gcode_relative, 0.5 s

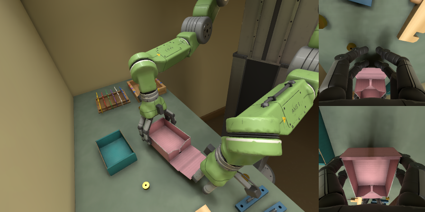R 431 -95 57, -1 10 -99, -100 -5 0, 102, tips 18 -61 147, 18 57 147, -18 56 147, -18 -59 147. L 426 135 32, 2 -31 -95, 100 4 1, 15, tips 18 16 147, 18 -15 146, -18 -14 146, -18 14 146. Base. Camera 639 288 491, -41 -70 -59, -80 58 -13

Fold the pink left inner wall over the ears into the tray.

T1 G91 G1 X-0.4 Y0.0 Z-3.3 A0.0 B0.0 C0.0 S86.7
T1 M100 (ring) 0.0 -1.0 0.0
T2 G91 G1 X-0.2 Y-0.7 Z4.7 A0.0 B0.0 C0.0 S15.0
T2 M100 (ring) 0.0 1.2 0.9
